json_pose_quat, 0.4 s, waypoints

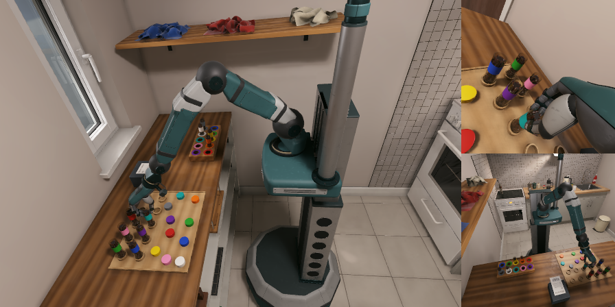R 611 242 100, 0 1 -100, 93 37 0, 21, tips 15 28 124, 21 64 125, 4 63 126. Base. Camera 118 817 870, 16 -76 -62, -99 -13 -10
{"arm": {"position": [0.611, 0.242, 0.100], "rotation": [0.001, -0.560, -0.828, -0.003], "gripper": 0.021, "thumb": [0.015, 0.028, 0.124], "index": [0.021, 0.064, 0.125], "middle": [0.004, 0.063, 0.126]}, "base": [0.000, 0.000, 0.000]}

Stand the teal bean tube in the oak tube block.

{"arm": {"position": [0.610, 0.237, 0.125], "rotation": [0.001, -0.562, -0.827, -0.003], "gripper": 0.006, "thumb": [0.016, 0.040, 0.121], "index": [0.020, 0.056, 0.123], "middle": [0.004, 0.058, 0.124]}}
